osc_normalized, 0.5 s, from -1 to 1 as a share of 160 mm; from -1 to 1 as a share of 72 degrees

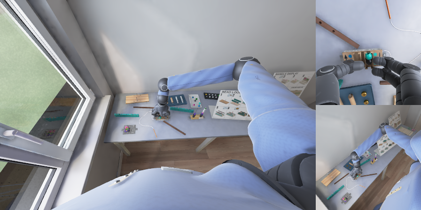R 630 -76 38, 8 4 -100, 15 99 5, 19, tips 0 -21 159, 15 20 160, -15 19 160. Camera 132 -11 845, 61 -5 -79, -9 -100 0

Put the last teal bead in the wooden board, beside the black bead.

[0.100, -0.324, 0.329, 0.001, -0.111, -0.012, 0.75, 0.000, 0.000, 0.000, 0.000, 0.000, 0.000, 0.000, 0.000, 0.000]
